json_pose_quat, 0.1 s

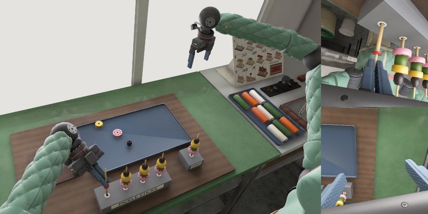R 762 -336 1198, 0 0 -100, 0 -100 0, 110. L 605 290 1020, -79 -21 -57, 26 -97 0, 4. Base. Camera 208 533 1809, 48 -56 -67, -68 -72 12
{"right": {"position": [0.762, -0.336, 1.198], "rotation": [0.000, 1.000, 0.000, -0.001], "gripper": 0.110}, "left": {"position": [0.605, 0.290, 1.020], "rotation": [0.060, 0.879, 0.114, -0.460], "gripper": 0.004}, "base": [0.000, 0.000, 0.000]}

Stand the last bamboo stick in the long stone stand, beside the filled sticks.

{"left": {"position": [0.605, 0.289, 1.015], "rotation": [0.060, 0.879, 0.115, -0.459]}}
